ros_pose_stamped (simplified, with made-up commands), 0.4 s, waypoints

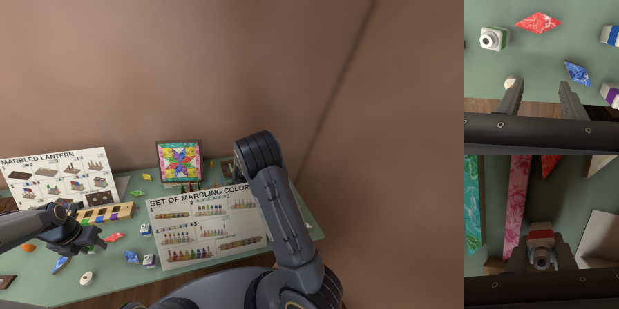R 499 -159 43, 0 1 -100, -96 -28 0, 31. L 331 418 123, 0 0 -100, -1 -100 0, 48. Base. Camera 54 -16 734, 72 -16 -67, -21 -98 0
right_pose: {position: {x: 0.4995, y: -0.1586, z: 0.0434}, orientation: {x: -0.801, y: 0.598, z: 0.003, w: 0.001}}
right_gripper: {position: 0.0315}
left_pose: {position: {x: 0.3310, y: 0.4183, z: 0.1227}, orientation: {x: 1.000, y: -0.007, z: -0.001, w: 0.001}}
left_gripper: {position: 0.0476}
base: {forward: 0.0000, left: 0.0000, turn_left: 0.000}

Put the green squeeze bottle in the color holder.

right_pose: {position: {x: 0.4996, y: -0.1581, z: 0.0427}, orientation: {x: -0.801, y: 0.598, z: 0.003, w: 0.001}}
right_gripper: {position: 0.0266}
left_pose: {position: {x: 0.3800, y: 0.5025, z: 0.1143}, orientation: {x: 0.996, y: -0.085, z: -0.002, w: -0.002}}
base: {forward: 0.0001, left: -0.0002, turn_left: -0.001}
